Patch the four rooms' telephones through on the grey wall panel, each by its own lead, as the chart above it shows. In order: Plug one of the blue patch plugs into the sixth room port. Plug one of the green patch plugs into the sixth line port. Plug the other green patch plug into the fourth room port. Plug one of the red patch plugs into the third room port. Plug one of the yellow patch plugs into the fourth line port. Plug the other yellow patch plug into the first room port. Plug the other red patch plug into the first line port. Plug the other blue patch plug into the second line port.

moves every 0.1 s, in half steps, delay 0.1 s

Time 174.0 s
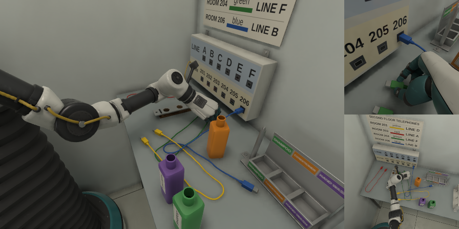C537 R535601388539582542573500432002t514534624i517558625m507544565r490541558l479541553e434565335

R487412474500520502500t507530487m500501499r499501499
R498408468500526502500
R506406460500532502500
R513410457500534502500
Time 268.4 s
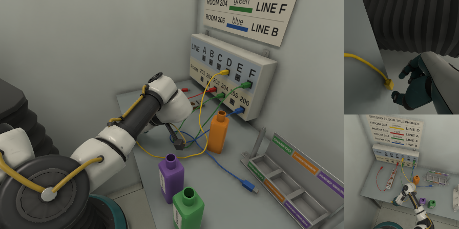C537 R460603364466569564412500453016t515525624i516569625m506544574r490540566l479539560e451558285

R495514503
hold
R498498500
Rt500504500i500496500
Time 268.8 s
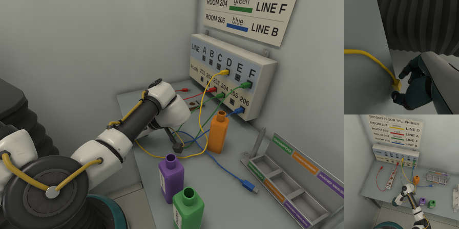C537 R460607365466569564412501453016t515525624i516569625m506544574r490540566l479539560e448561287

hold
Rt500504500
Rt500504500i500496500
Ri500496500
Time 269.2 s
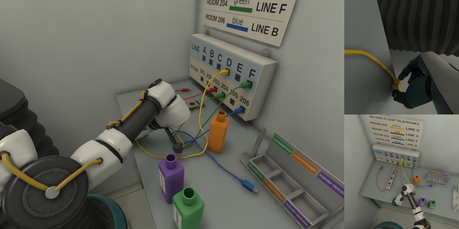C537 R460607365466570563412501453010t515529624i516565625m506544574r490540566l479539560e448561287

Rt500503500i500496500
Rt500503500i500496500
Rt500503500i500496500
Rt500501500i500499500
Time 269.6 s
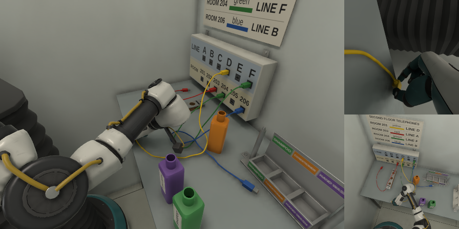C537 R460607365466570563412501453006t515532624i516561626m506544574r490540566l479539560e448561287

Rt501511497i502488496m500500499r500500499l500500499
Rt502524491i504476490m500500497r500500497l500500497
Rt504533484i506468483
Rm500500497r500500497
